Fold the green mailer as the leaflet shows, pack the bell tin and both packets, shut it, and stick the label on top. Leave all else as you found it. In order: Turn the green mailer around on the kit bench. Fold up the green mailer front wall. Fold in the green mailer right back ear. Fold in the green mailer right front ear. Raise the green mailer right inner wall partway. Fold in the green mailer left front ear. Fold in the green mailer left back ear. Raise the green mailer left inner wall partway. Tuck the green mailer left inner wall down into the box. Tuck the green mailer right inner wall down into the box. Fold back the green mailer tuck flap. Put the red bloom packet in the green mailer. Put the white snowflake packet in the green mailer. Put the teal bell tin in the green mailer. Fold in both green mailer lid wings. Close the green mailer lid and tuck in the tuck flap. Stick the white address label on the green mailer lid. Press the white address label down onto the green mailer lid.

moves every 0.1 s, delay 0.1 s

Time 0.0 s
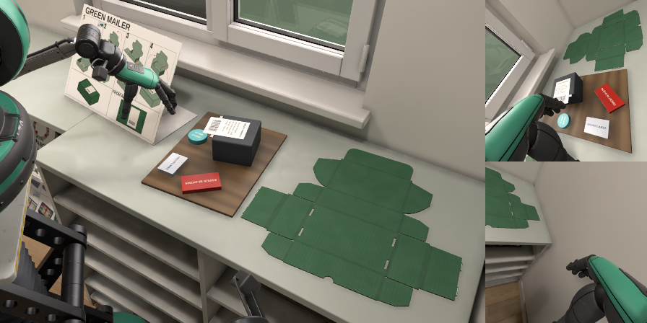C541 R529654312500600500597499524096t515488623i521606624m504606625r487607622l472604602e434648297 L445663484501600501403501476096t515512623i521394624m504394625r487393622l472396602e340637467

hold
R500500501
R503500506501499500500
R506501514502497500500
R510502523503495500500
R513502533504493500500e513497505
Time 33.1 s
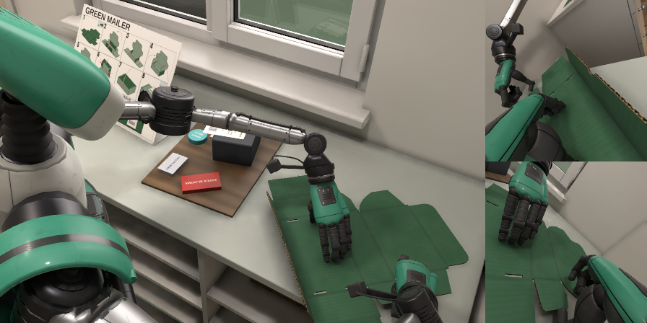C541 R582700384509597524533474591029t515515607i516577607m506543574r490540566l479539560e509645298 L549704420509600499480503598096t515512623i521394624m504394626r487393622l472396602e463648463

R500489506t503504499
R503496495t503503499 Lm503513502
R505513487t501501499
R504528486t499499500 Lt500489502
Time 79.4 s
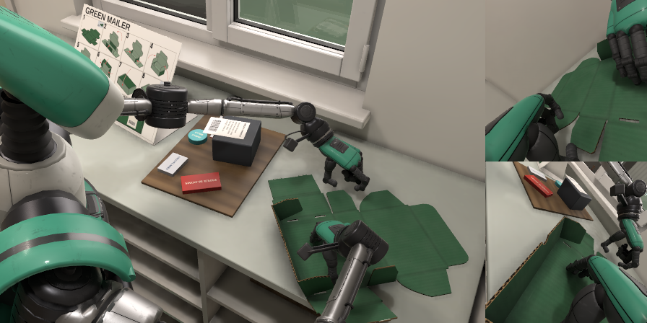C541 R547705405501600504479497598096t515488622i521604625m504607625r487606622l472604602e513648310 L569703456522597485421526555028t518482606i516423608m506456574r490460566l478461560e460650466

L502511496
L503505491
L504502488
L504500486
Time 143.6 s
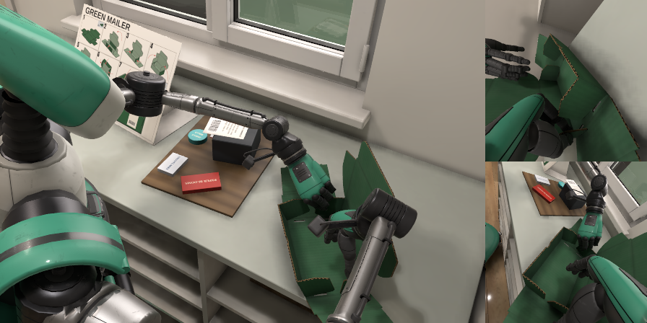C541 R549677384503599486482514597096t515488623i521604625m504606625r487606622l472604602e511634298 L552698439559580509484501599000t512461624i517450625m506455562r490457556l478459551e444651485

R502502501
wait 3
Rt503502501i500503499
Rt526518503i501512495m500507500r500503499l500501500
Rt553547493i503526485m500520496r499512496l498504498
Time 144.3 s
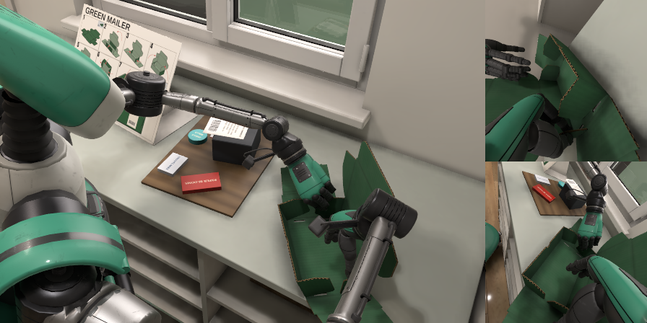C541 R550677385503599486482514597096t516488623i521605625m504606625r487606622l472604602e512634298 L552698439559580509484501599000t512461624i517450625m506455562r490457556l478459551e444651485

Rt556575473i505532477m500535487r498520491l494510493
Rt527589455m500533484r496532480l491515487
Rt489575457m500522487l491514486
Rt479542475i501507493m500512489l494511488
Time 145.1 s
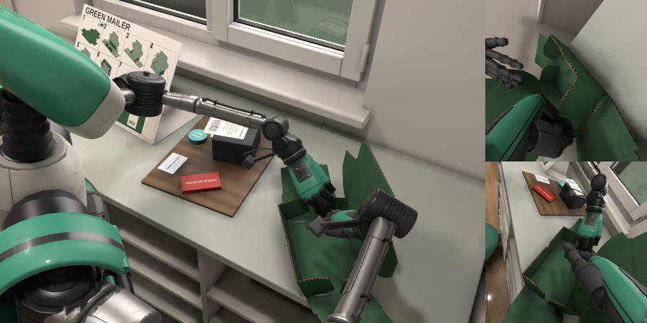C541 R550677385503599486482514597022t560601575i526631609m504646609r483638604l461621588e511634298 L552698439559580509484501599000t512461624i517450625m506455562r490457556l478459551e444651485

Rt504495503i498458494m500448499r503449502l506457507
Rt501497502m500465493r502459493l505461498
Rt503498500r501481493l503476494
Rt502499500i500497498m500494498r500494497
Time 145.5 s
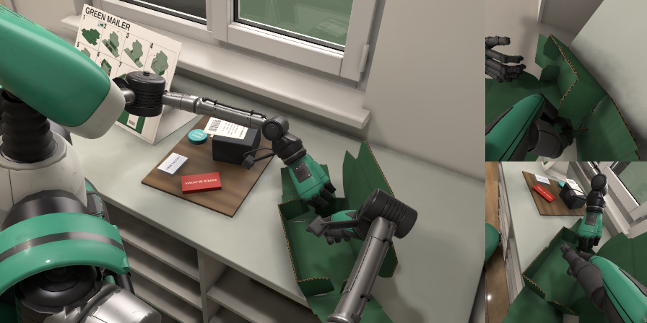C541 R550677385503599486482514597000t562597579i523582606m504588612r487582608l467576595e511634298 L552698439559580509484501599000t512461624i517450625m506455562r490457556l478459551e444651485

Rt502499501i500499499r500498498l501495497 Lt509466483i508534479
R500504496497501500500r500498498
R497511485492502499500
R494516477488503498500
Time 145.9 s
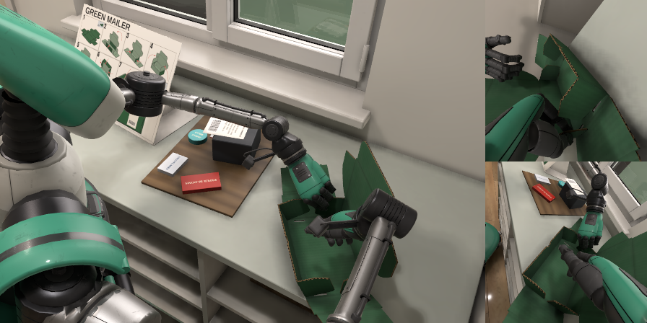C541 R549677384503599485483516597000t565596580i523580605m504584611r487579606l468569591e511634298 L552698439559580509484501599000t512461624i517450625m506455562r490457556l478459551e444651485

R493518475487503498500
R495518480489503499500
R498517489494501500500
R501514497497500500500
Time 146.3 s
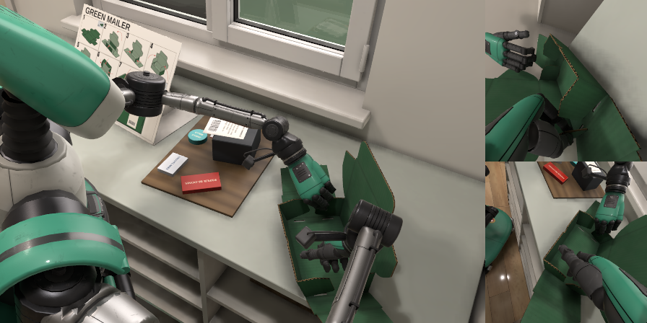C541 R547684374504595468488532594000t565596580i523580605m504584611r487579606l468569591e510634294 L552698439559580509484501599000t512461624i517450625m506455562r490457556l478459551e444651485

R502510500
R503508501
R504507501
R506506501
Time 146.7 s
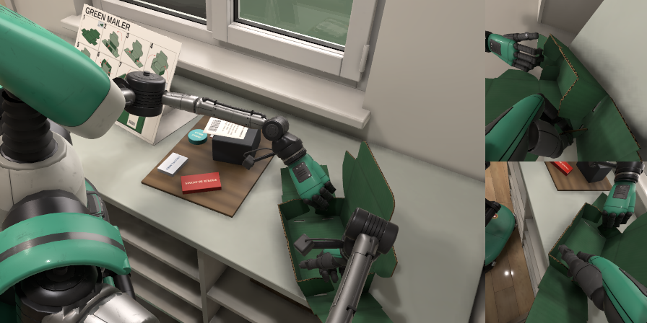C541 R547689372504594466488535593000t565596580i523580605m504584611r487579606l468569591e510635295 L552698439559580509484501599000t512461624i517450625m506455562r490457556l478459551e444651485

R507506501
R508507502
R508508501e503499504
R507508501
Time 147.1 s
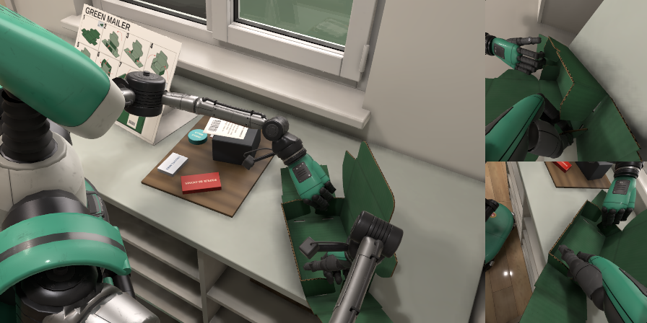C541 R550691373504594466488534593000t565596580i523579604m504584611r487579606l468569591e510636296 L552698439559580509484501599000t512461624i517450625m506455562r490457556l478459551e444651485

R505508500
R503508500i501502501
R501508500i501503501
R501508500
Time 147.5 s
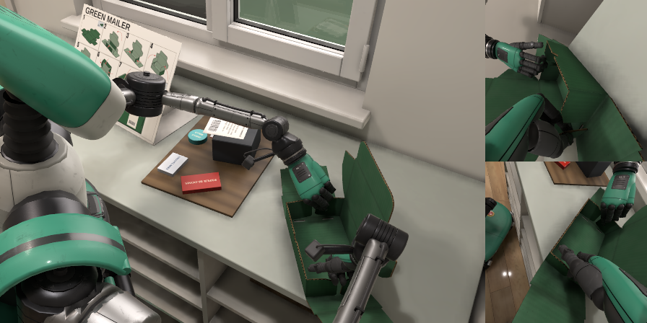C541 R552693373505594467488533594000t565596580i523579604m504584611r487577605l468569591e511636297 L552698439559580509484501599000t512461624i517450625m506455562r490457556l478459551e444651485

R501508499i501503502
Ri501503502r499502502
Ri501504502
hold
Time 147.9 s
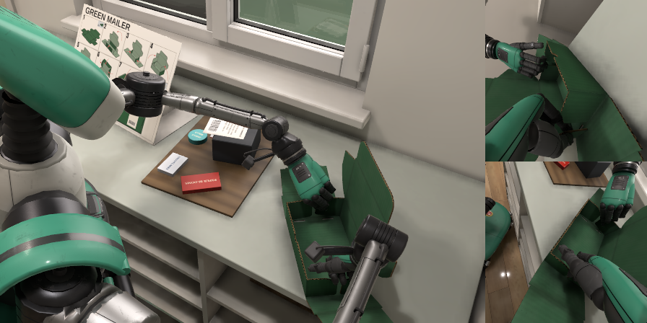C541 R552693374505595468488532594000t565596580i522579604m504584611r488577605l468569591e511636297 L552698439559580509484501599000t512461624i517450625m506455562r490457556l478459551e444651485

R501508498498499501500i502504502r498503502 L499509501
R501508498498498501500 L496509500500499502500
R502508498497496501500 L493508500500498502500
R502508498497496501500i502503502 L490508500501497502500
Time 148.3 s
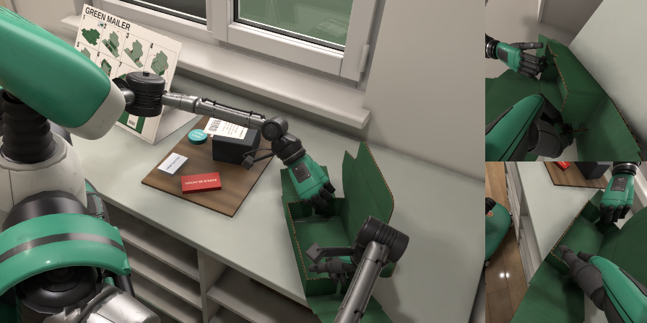C541 R552693374505595469487532594000t565596580i523580604m504584611r488577606l468569591e511636297 L552698439560580509484501599000t512461624i517450625m506455562r490457556l478459551e443651485

R502508499497496501500r497503502 L491508500
R502508499497497501500 L494508501500498502500
R501508498496498501500r498504501 L496508501
hold
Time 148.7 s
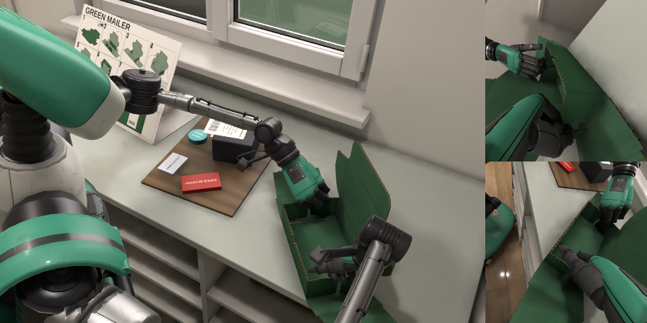C541 R553693374507595469481532593000t565596580i523581605m504584611r487577606l468569591e511636298 L548698439559580511480501598000t512460624i517450625m506455562r490457556l478459551e440651488

hold
Ri501502502
hold
Rr498502502 L499507501501501502500t506480492i504520491
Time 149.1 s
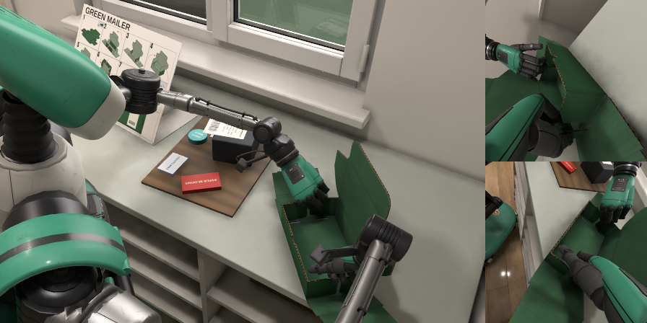C541 R553693374507595469480532593000t565596580i523581605m504584611r487579605l468569591e511636298 L548698439559580511480501598000t512460624i517450625m506455562r490457556l478459551e440651488

L501505502501504502500t500498499i500502499
L502504503501505502500t500501500i500499500
Ri502502501 L502503502500503502500t500502500i500499500
R501509498 L503495501500501504500t501502500i500499499
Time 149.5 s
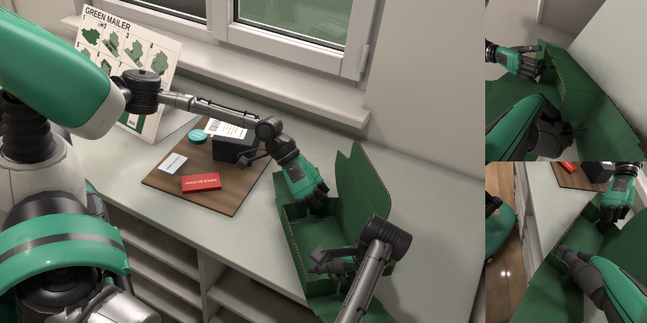C541 R553693374507595469480532593000t565596580i523580606m504584611r486578606l468569591e511636298 L548698439559580509484500599000t511461624i516447626m506455562r490457556l478459551e441651487

L505480501499501510500t501503500i500499499
R500509497497500501500 L505468503497500516500t501507500i499491499m500500502r500501502l500501502
R500509497i501502500 L503466506496498518500t502512501i498484499m500501507r500502506l501502505e519475492
L499472512495495518500t502516500i498477498m500501505r500501504l500501504
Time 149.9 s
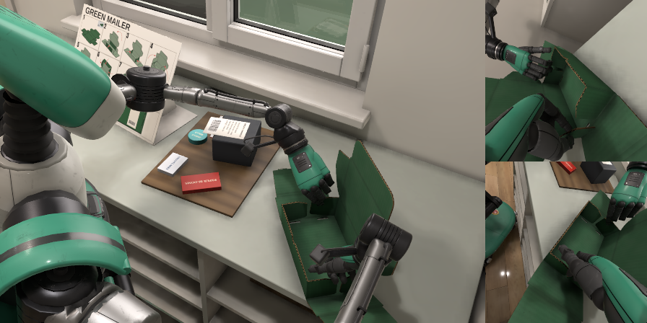C541 R553692374508595469480532593000t565596580i524580606m504584611r486578605l468569591e511636298 L549689440545589506484501599003t512467624i516442625m506455564r490458557l478459552e448644484

Ri500502500r499504502 L495480518494492516500t502518500i499481500m500503505r500503504
L492488523493491515500i500488501m500502504r500502504l500500502
L490491527492490514500m500500506
L490493528492489514500
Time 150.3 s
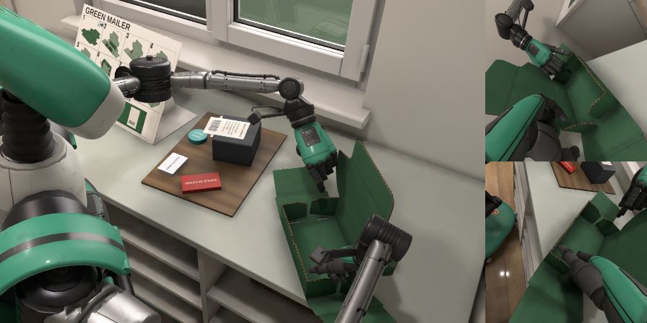C541 R553693374508595469480532593000t565596580i524581605m504584611r486578605l468569591e511636298 L546682447526597502475504597030t514484624i515421625m506458570r490460562l478460556e449640484

Ri500501501r500504503 L490494528493488514500r500500502l501500502
L489494528493488514500i500501500
Ri500500501 L489495528492489514500r500499501e496493504
L490496529492489513500r500499501l500500501
